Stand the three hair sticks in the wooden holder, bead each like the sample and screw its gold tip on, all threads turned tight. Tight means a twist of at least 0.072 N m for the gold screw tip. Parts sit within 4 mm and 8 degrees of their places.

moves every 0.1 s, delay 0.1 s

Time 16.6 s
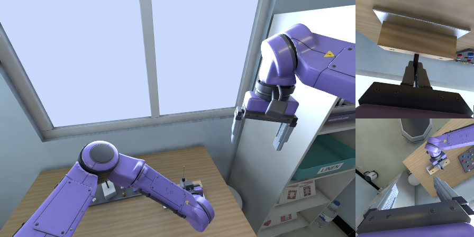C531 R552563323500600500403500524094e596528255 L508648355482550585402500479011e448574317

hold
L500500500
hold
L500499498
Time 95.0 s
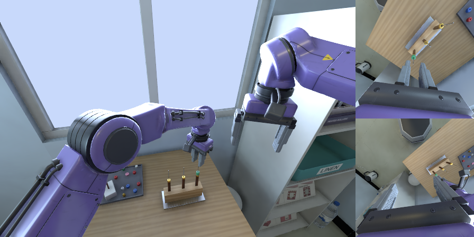C531 R552564323500600500403500524094e597529255 L520615360501600500431500573025e470536296

L437501522
L432514525
L431521524
L432525523
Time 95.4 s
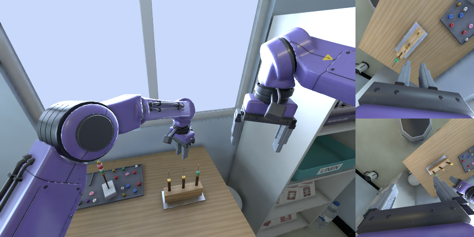C531 R552564323500600500403500524094e597529255 L500616367501600500431501573025e459534299

L432526523
L432527523
L432527523
L432528523
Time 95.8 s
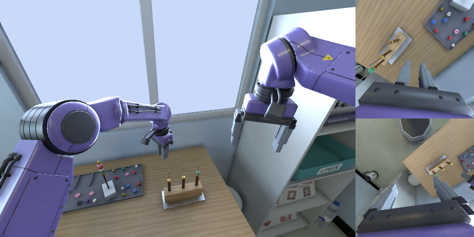C531 R552564323500600500403500524094e597529255 L479625374501600499431501573025e448537303

L432527524e467520514
L433528523e467524514
L433528524e469527514
L433529523e471529513
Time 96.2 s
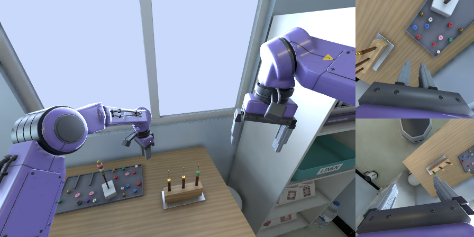C531 R552564323500600500403500524094e597529255 L458633381501600499432501573025e438543308

L433530523e474533513
L434532522e476538514
L436536522e479544513
L441541520501500501500e483550514
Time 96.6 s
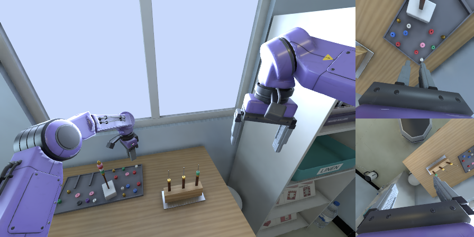C531 R552564323500600500403500524094e597529255 L435645389501600499432501573025e430555312

L453547516
L468551511
L483545506
L493534503
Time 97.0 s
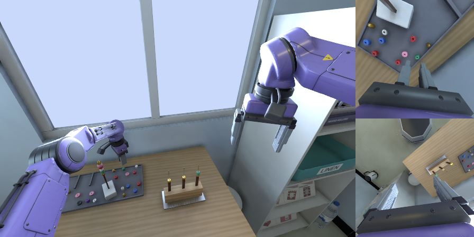C531 R552564323500600500403500524094e597529255 L424658392500600499432501573025e428571315

L499520501
hold
hold
hold
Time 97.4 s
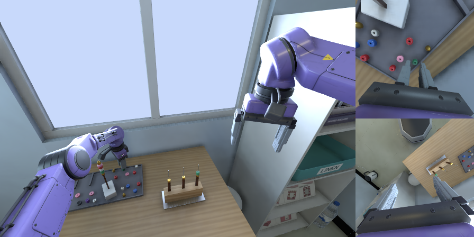C531 R552564323500600500403500524094e597529255 L424663393500600500432500573025e428575316

L500500500
hold
L500502500
L500506500500499500500
L499511500
L499515500
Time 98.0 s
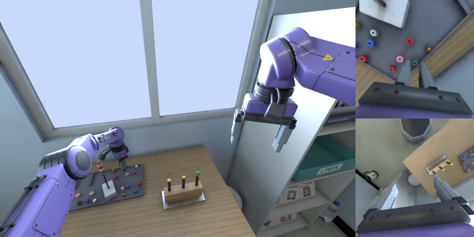C531 R552564323500600500403500524094e597529255 L424666393500600500431500572025e428577316

L499516500
L500512500
L500508500
L500504500
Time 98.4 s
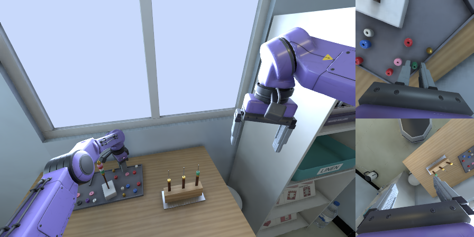C531 R552564323500600500403500524094e597529255 L424669393500600500431500572025e429581316

hold
hold
hold
L500500500500500500475
hold
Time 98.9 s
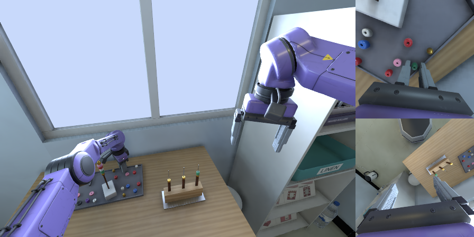C531 R552564323500600500403500524094e597529255 L423670393500600500431500572025e429581316

hold
hold
L500497500
L500491500
L504480499
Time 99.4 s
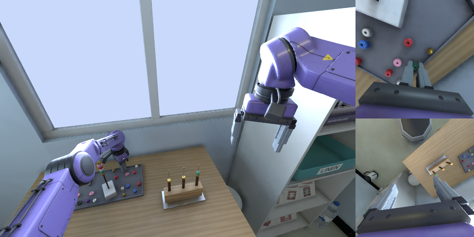C531 R552564323500600500403500524094e597529255 L423668393500600500431500572014e429581316

L511467497
L524459493
L539457488
L551459484
